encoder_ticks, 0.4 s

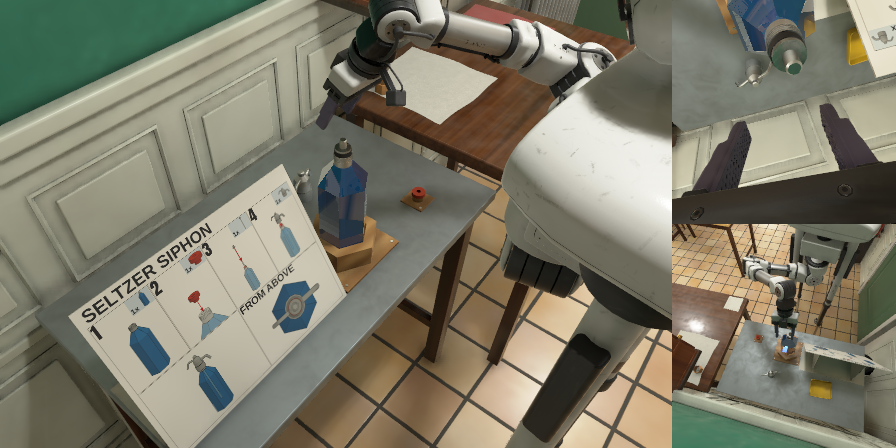R joints 69 98 -60 124 -82 89 -131, 677 -9 1083, 40 16 -90, -17 98 9, 63. Torso joints 603. Base. Camera 72 531 1632, 52 -46 -72, -67 -74 -1
2836,3165,1360,3453,1119,3059,562,63,603,0,0,2048

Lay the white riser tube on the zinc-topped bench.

2908,3111,1425,3599,1105,3031,456,63,603,0,0,2048
